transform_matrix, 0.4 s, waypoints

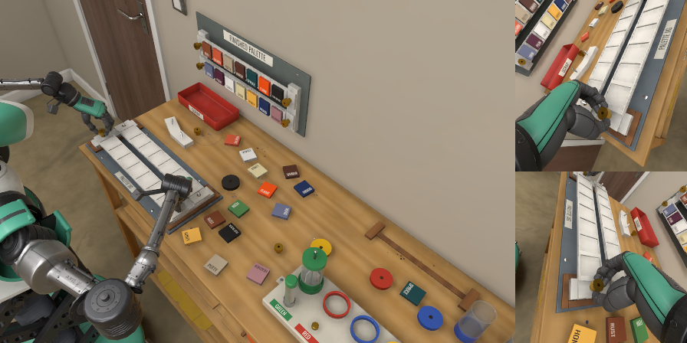R 455 -228 57, 0 0 -100, 48 88 -1, 16, tips 14 30 124, 24 63 125, 6 59 123, -10 42 56, -22 42 51. L 448 228 59, 0 1 -100, -78 63 1, 16, tips 15 -33 124, 24 -65 125, 6 -63 125, -10 -42 56, -22 -41 51. Base. Camera 110 -972 1042, 46 51 -73, 74 -67 -1
right matrix: -0.877 0.480 -0.004 0.455 0.480 0.877 -0.004 -0.228 0.001 -0.005 -1.000 0.057; gripper: 0.016; thumb: 0.014 0.030 0.124; index: 0.024 0.063 0.125; middle: 0.006 0.059 0.123; ring: -0.010 0.042 0.056; little: -0.022 0.042 0.051
left matrix: -0.626 -0.780 -0.003 0.448 -0.780 0.626 0.006 0.228 -0.003 0.006 -1.000 0.059; gripper: 0.016; thumb: 0.015 -0.033 0.124; index: 0.024 -0.065 0.125; middle: 0.006 -0.063 0.125; ring: -0.010 -0.042 0.056; little: -0.022 -0.041 0.051
base: 0.000 0.000 0.000

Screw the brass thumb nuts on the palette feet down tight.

right matrix: -0.265 0.964 -0.003 0.453 0.964 0.265 -0.004 -0.229 -0.003 -0.004 -1.000 0.057; gripper: 0.000; thumb: 0.019 0.043 0.121; index: 0.022 0.052 0.122; middle: 0.006 0.057 0.123; ring: -0.010 0.044 0.056; little: -0.021 0.042 0.052
left matrix: -0.995 -0.095 -0.009 0.449 -0.095 0.995 -0.001 0.230 0.009 0.000 -1.000 0.059; gripper: 0.001; thumb: 0.015 -0.047 0.119; index: 0.022 -0.055 0.122; middle: 0.006 -0.055 0.122; little: -0.021 -0.041 0.051
